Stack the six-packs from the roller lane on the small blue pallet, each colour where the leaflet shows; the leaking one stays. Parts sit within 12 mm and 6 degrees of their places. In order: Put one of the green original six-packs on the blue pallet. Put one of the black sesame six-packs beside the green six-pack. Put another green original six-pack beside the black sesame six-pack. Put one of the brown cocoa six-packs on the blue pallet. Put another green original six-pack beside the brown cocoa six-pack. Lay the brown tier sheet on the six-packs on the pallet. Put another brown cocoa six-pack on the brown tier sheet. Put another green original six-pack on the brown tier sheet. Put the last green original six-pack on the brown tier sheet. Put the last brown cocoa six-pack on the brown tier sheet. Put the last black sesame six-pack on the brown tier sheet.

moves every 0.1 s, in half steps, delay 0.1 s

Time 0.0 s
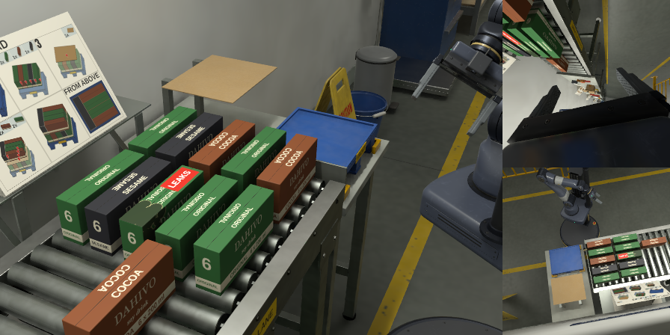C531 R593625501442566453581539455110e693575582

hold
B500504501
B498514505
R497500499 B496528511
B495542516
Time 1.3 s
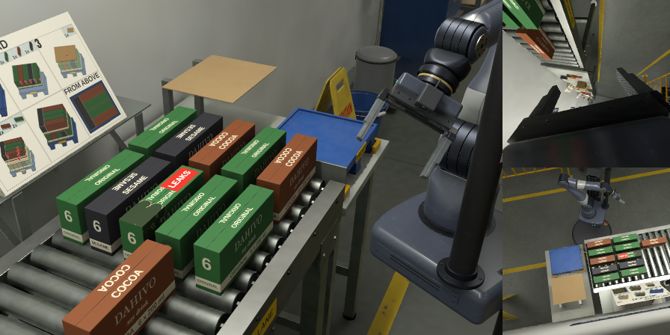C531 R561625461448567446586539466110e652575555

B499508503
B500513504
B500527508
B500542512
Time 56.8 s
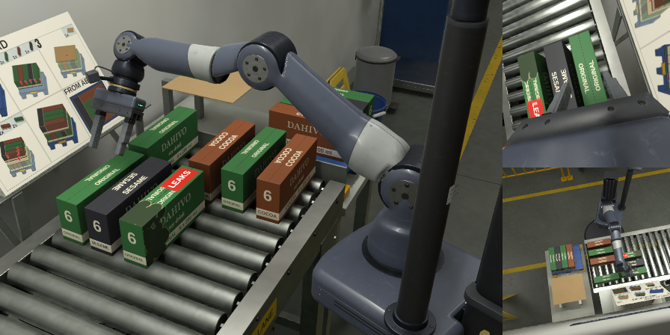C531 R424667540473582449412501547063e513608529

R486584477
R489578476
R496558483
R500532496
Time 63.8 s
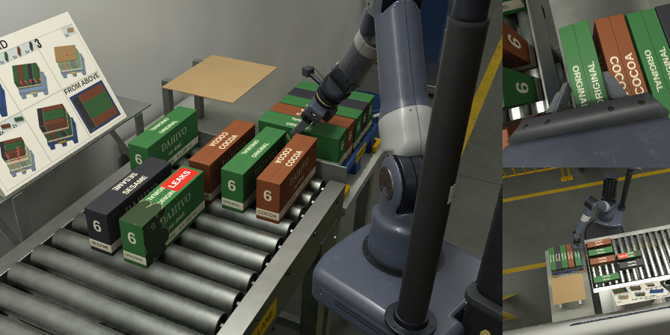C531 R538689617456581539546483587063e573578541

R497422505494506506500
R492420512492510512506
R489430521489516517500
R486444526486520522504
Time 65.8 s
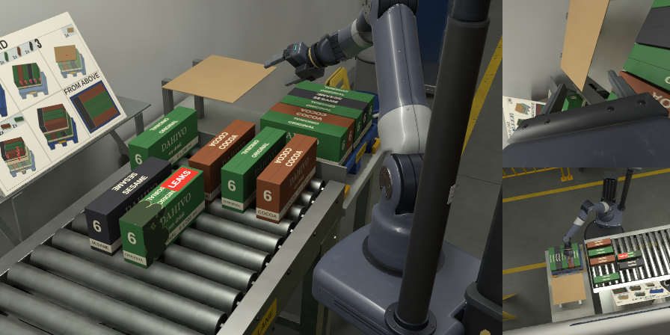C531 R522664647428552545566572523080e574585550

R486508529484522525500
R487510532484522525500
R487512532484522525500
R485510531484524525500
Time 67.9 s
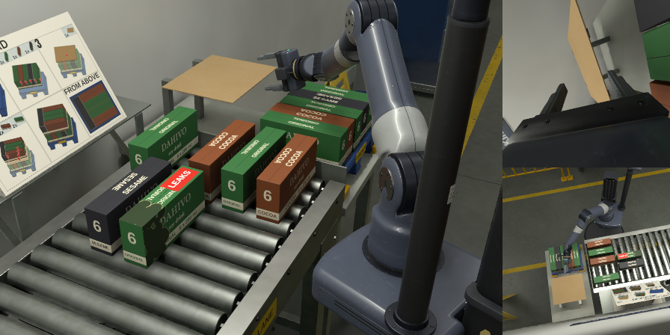C531 R514671664430534563525594476080e568599562

R466514531
R458520535
R462516533
R471512527
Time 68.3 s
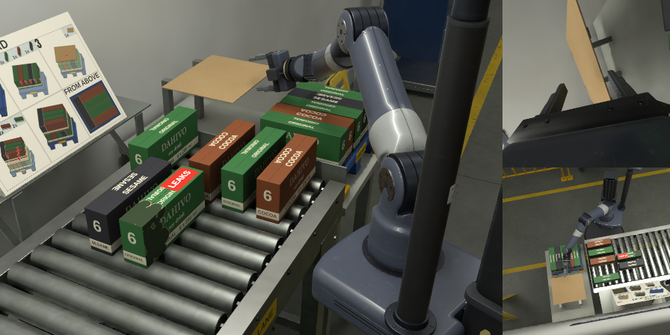C531 R506675671430535562525594476080e565605565

R479506518502500501486
R491490504508500505500
R502474494516500508473
R509468489518500509500
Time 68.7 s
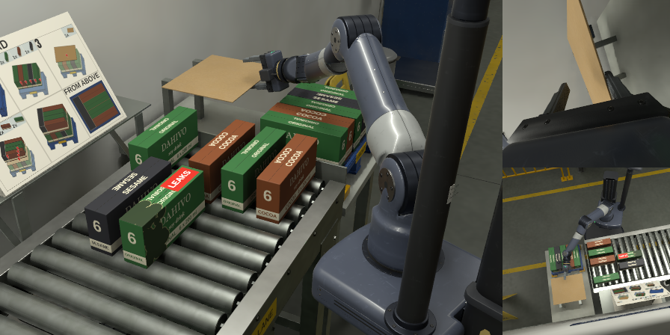C531 R503675674429532563524595479070e562611568

R508470491516500508500
R506482494510498506500
hold
hold
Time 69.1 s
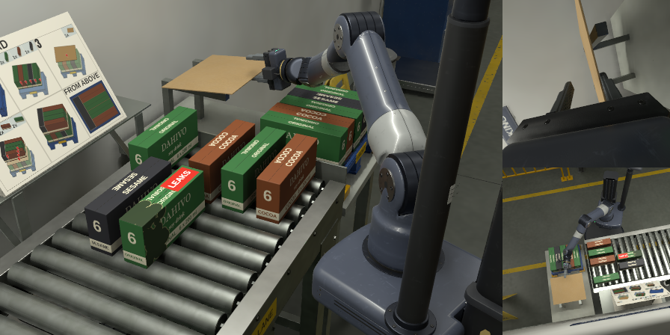C531 R504670673427520566518598490052e563608567

R501498498500500500460
R501498498500500500460
R501498498500500500460
R502498497500500500461
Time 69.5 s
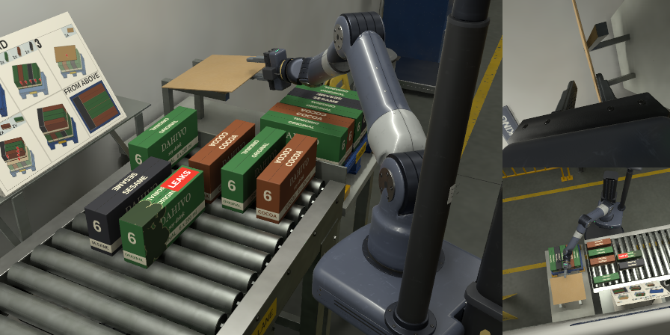C531 R504670673427520565518598490035e564609567

hold
hold
hold
hold
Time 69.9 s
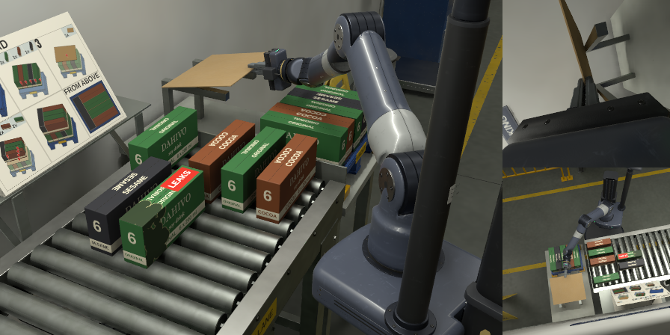C531 R504670673427520565518598490003e564609567

R505494496502500501500
R530482483505500510500
R553472472510500518500
R542478479507502514500
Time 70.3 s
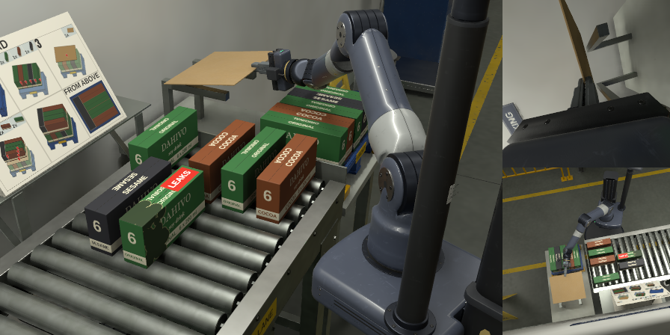C531 R509668671427515566513599492002e565607567

R514492493
hold
hold
R541496476502498501500
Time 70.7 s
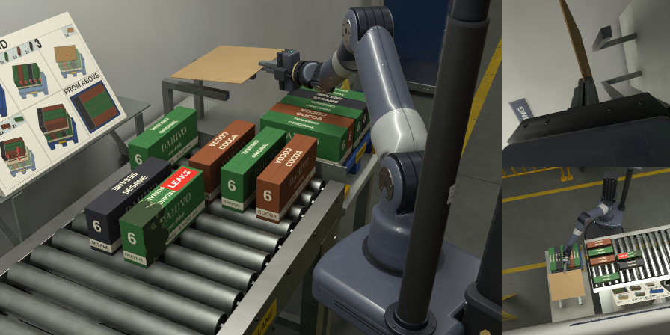C531 R512666669427511567509599494002e568605566

R583498456
R602496449501500503500
R600498448501500503500
R600498448
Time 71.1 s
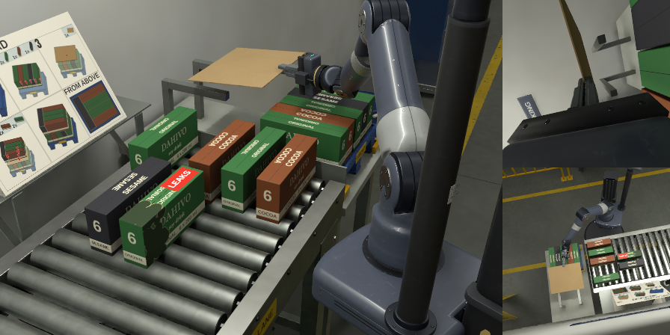C531 R529666660426509567508600495002e575600563

R598498451
R601498450501500503500
R598500451
R596502450
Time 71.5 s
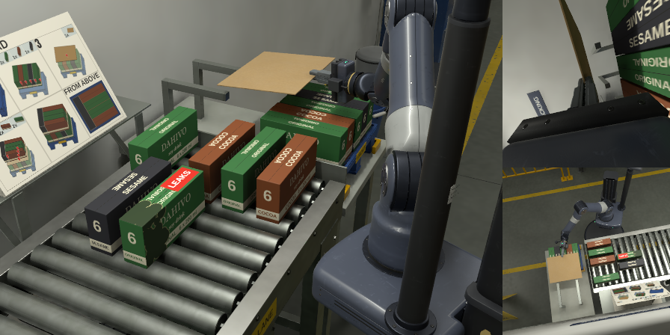C531 R550666650426508567507600495002e588594559

R593504451502500501500
R590514453
R585524457501500503500
R574540462
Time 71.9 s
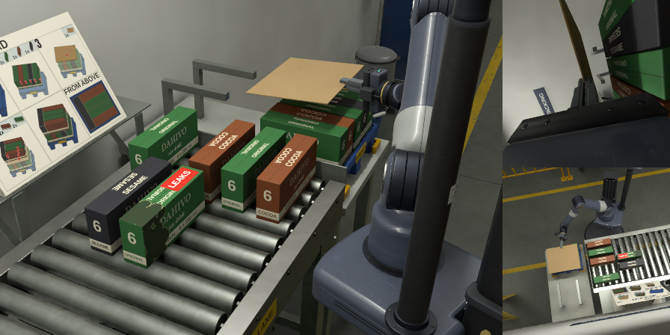C531 R571668639426507567506600496002e600592556

R560554469501500503500
R544562476502500504500
R532562483502500504500
R515552491502500504500
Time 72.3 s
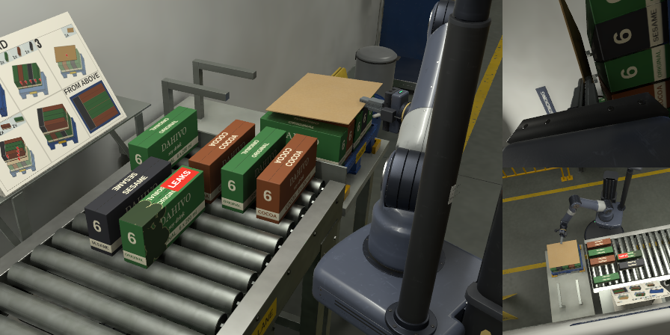C531 R582679634426505567504600497002e611600559

R505538496504500505500
R498518499
hold
R499500497
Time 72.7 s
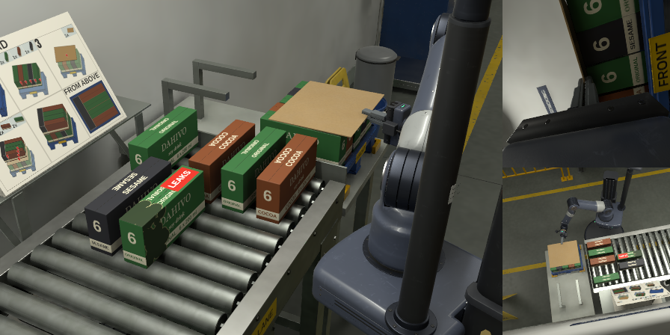C531 R584688633426501567501600499002e614608563

hold
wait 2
R498498499
R497500501
hold
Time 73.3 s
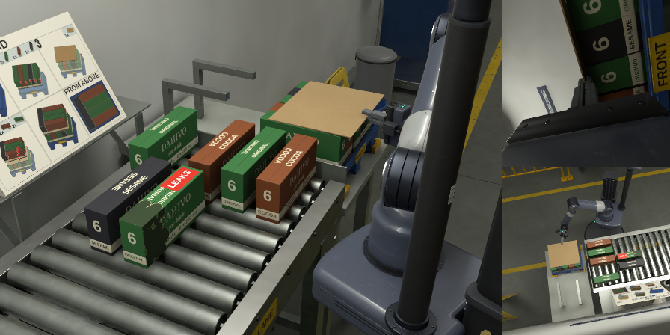C531 R584688633426501567501600499002e614608563

hold
hold
R499498497498500499516
hold
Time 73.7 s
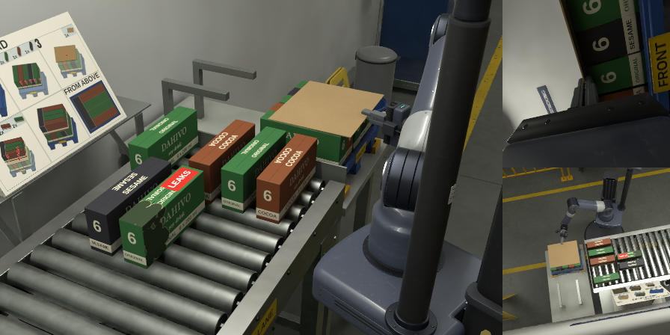C531 R584688633426501567501600499002e614609563

hold
hold
R514500493
R536500480
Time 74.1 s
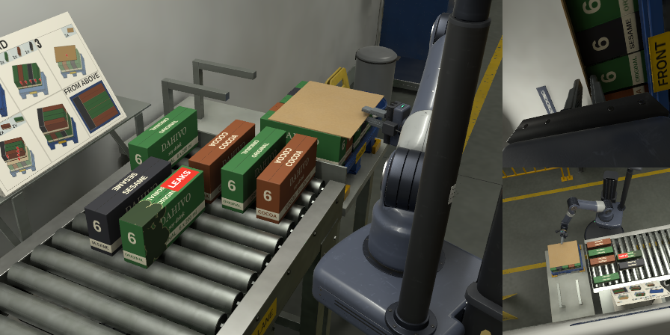C531 R584688633426502567501600498018e614608563

R540508478
R523524486
R493528503
R469514516
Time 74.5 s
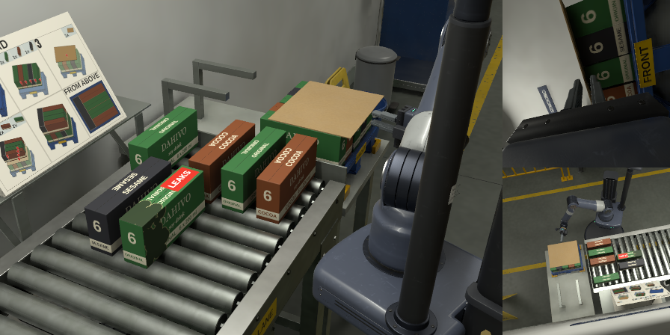C531 R590689629426502567501600498018e620610561

R460502517
R471498512
R484498506
hold
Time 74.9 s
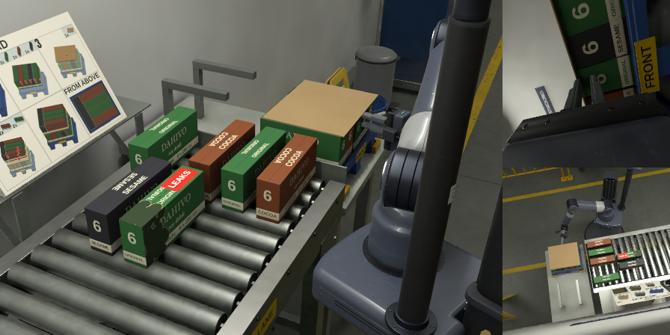C531 R584692632426502567501600498018e615612564

hold
hold
R513480491
R524458485
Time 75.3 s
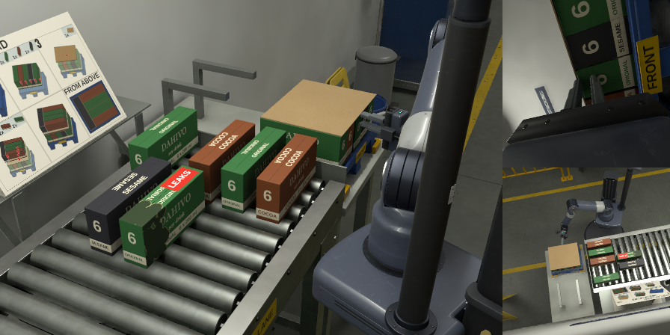C531 R584692633426502567501600498018e615612565

R526442478497498498500
R516438475494496494508
R486442470489494484500
R455456466482490476515
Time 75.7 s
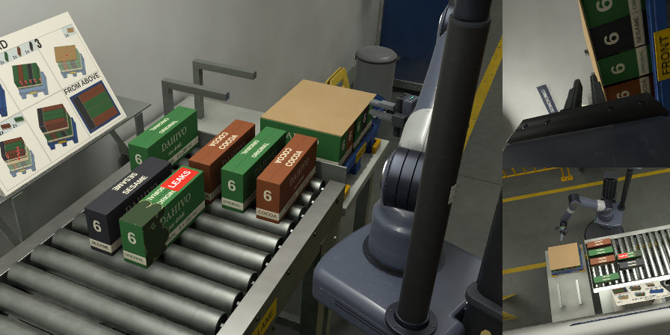C531 R588680628425507566505600495023e616601557

R441462467478488474500
R439466468478488474507
R438466467480488473500
R441466467480490473506
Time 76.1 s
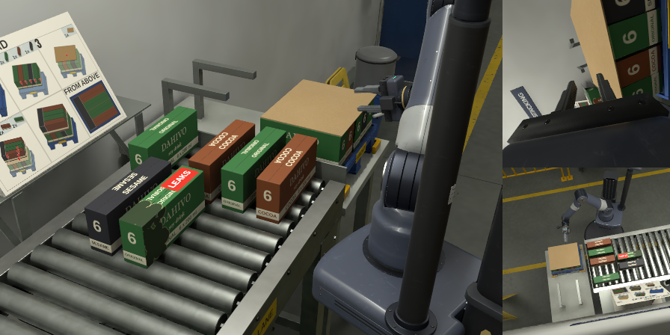C531 R575671621424532556525595480040e605584545

R441466467480490473500
R439466466478488472507
R436468466478488472500
R434470465481490471505
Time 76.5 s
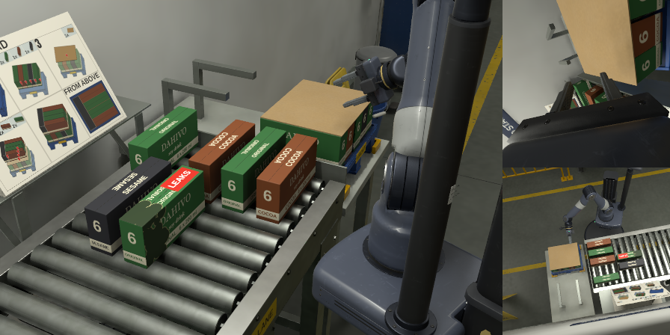C531 R562664614429556543546583469053e592573532

R432476461484494469500
R430480460487496468505
R426486460490498467500
R425490461494500465503
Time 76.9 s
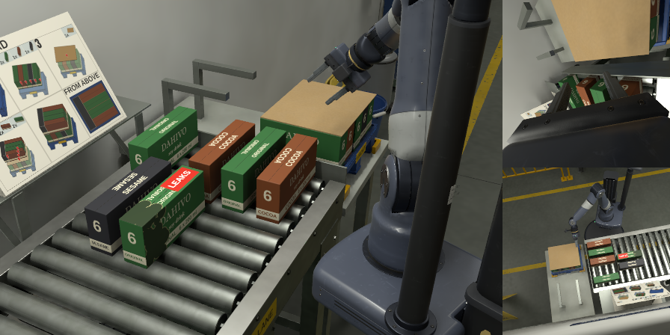C531 R548659607441573533563568463063e583566519

R425494461497500465500
R423498460499502464503
R424504463503504466500
R424506463505506465500
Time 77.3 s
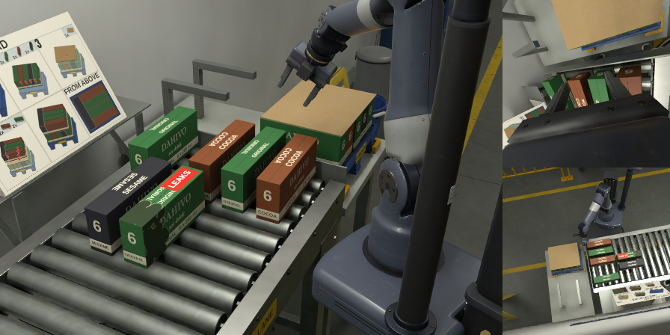C531 R531658598463588531579547461069e576564510

R426510464505506465500
R427512465509506468500
R427514465512506467500
R429514466513508468503
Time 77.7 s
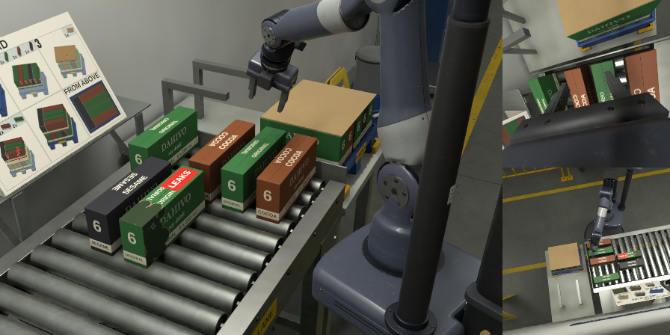C531 R512661589491592537588525459069e567566510

R431516467513508468500
R431518467515508469500
R432518469515506469500
R437518472516506472500
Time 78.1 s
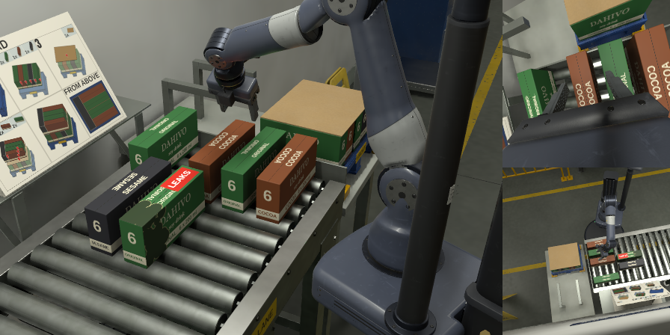C531 R496665582516587547589507456072e550571513

R461512482511504483500
R490502494
hold
hold
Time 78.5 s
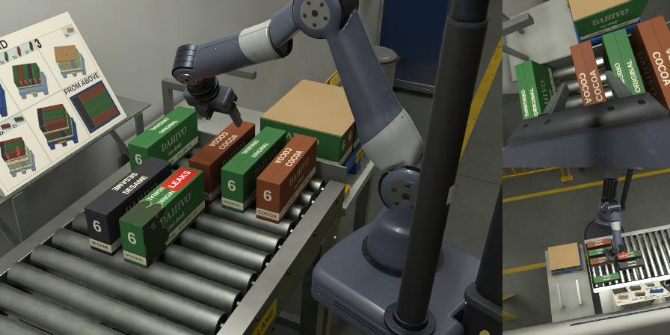C531 R488667579527581552589500454072e538577514

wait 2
R504500500
R506500502
hold
R502498501
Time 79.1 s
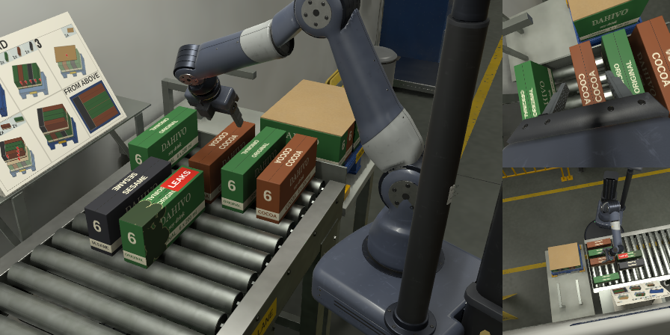C531 R489667579526582551589500454072e539577514

hold
hold
R502532501
R500566500
R500582500
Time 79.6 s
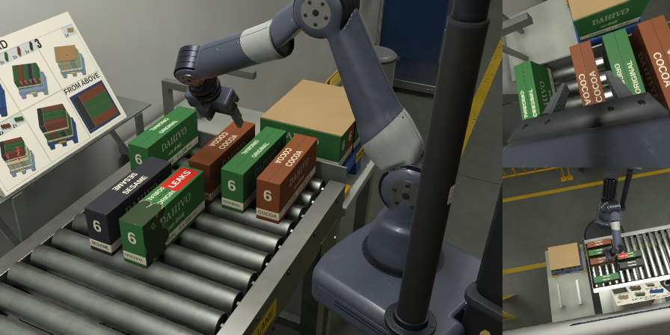C531 R489670579526582551589501454072e538578514

R501580498
R503560499
R503534499
R503514499
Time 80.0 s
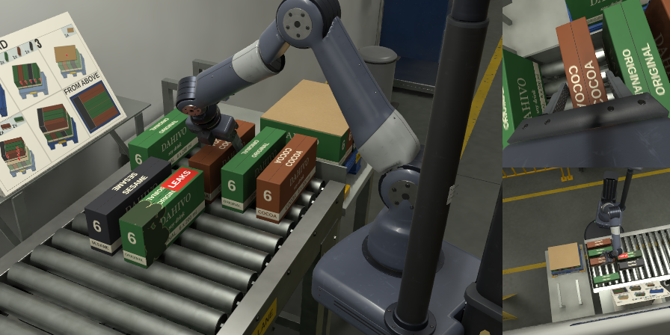C531 R489686579527582551589500454072e531584518

hold
hold
R503498499500500500460
R503498499500500500460
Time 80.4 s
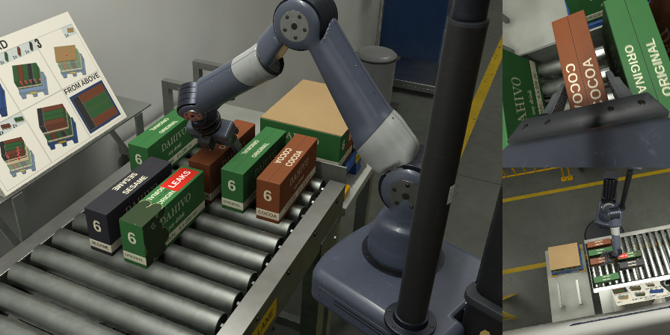C531 R489688579526582551589500454072e530584518

R503498499499500502460
R503498499499500502460
R503498499500500500490
R503498499500500500490
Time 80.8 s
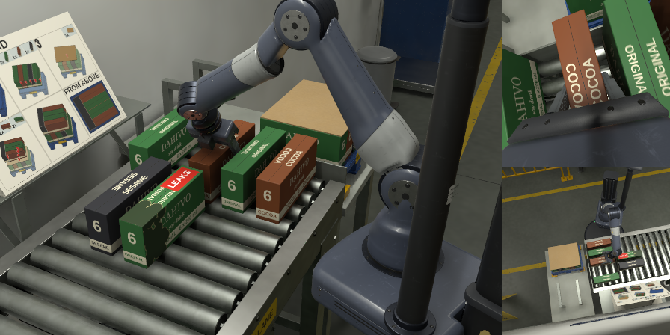C531 R489688579526582551589500454058e530584518

R503492499500500500490
R503456499
R503414499
R500388500
R501382498
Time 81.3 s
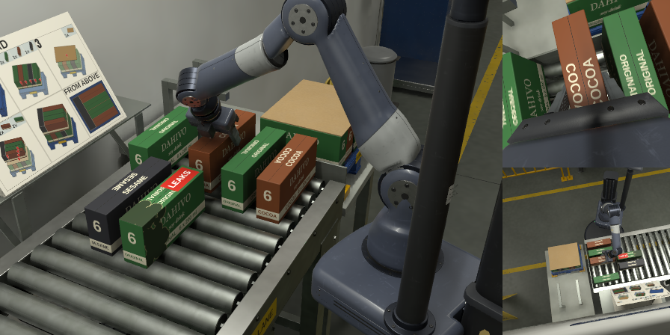C531 R489677579526582550589500454058e534581517

R500386500
R500398500
R500436500
R501472498
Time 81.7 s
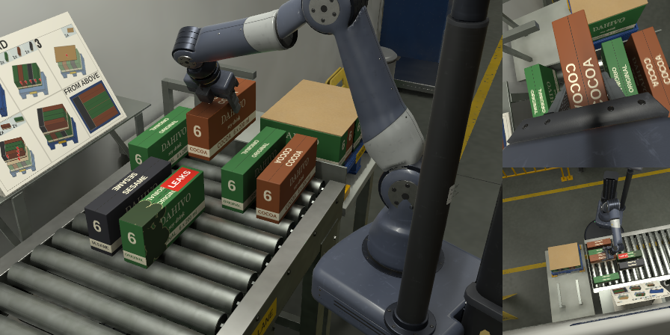C531 R489656579526582551589500454058e542575512

hold
hold
R525490539
R549490579
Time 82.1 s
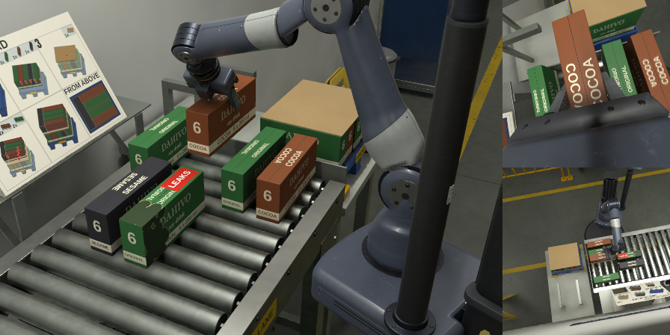C531 R489656580526582551589500455058e542574512

R562492596
R558492592
R556490590
R556490590
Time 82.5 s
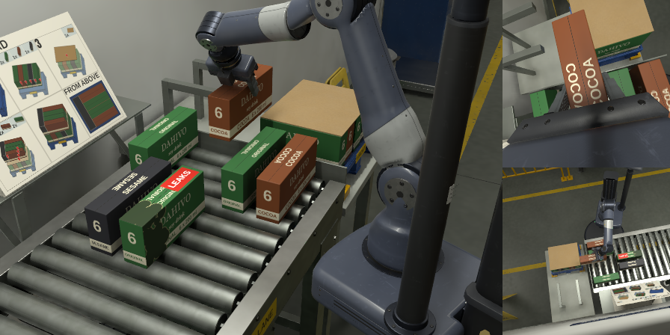C531 R501656601525582551589500455058e546575519

R556490590
R557490593
R557490593
R555490592
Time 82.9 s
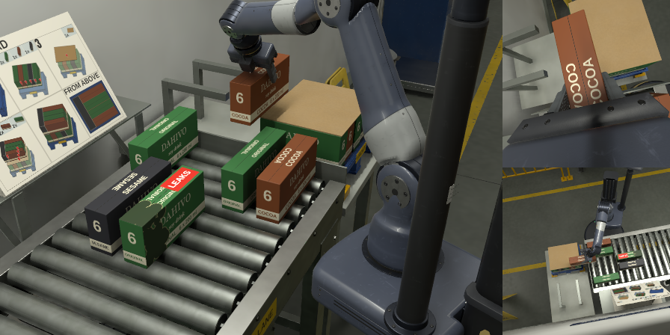C531 R512656619526582551589500455058e549578529

R556490590503502499500
R555492592
R554494589
R554498589
